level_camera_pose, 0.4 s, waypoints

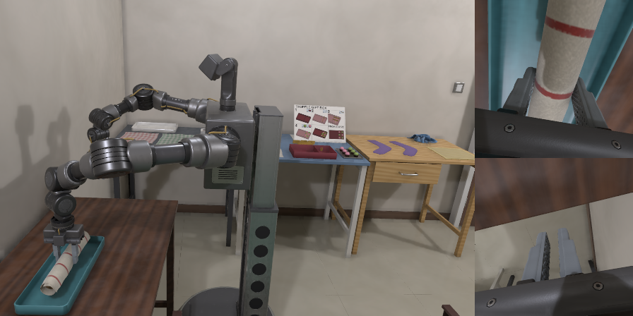R -605 691 1630, 0 100 0, -100 0 -3, 12. L -518 745 1044, 0 100 0, 100 0 5, 43. Base. Camera 1584, 2 33 95, 100 -6 0
R349673657500600500400500497012 L370686511500600500600500505043 B500500500

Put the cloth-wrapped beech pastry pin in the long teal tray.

R348673658 L370695511500600500600500505070
